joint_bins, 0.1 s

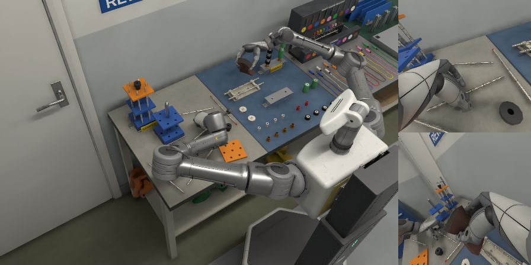R joints 70 56 -46 92 120 -52 33, 682 -73 218, -42 73 -55, 87 50 0, 36, tips 13 20 135, 25 73 136, 7 71 136, -11 78 132. L joints 78 70 -95 132 32 -62 120, 601 177 15, 7 -28 -96, -97 -24 0, 9, tips 17 -32 122, 18 -69 123, 7 -47 80, -11 -43 71. Torso joints 568. Base. Camera -315 826 1362, 52 -34 -78, -54 -84 1

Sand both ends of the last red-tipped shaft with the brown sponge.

128 128 128 128 128 128 128 51 128 128 128 128 128 128 128 128 128 128 128 128 131 128 127 125 132 139 114 23 128 128 128 128 128 128 128 128 128 128 128 128 128 128 128 128
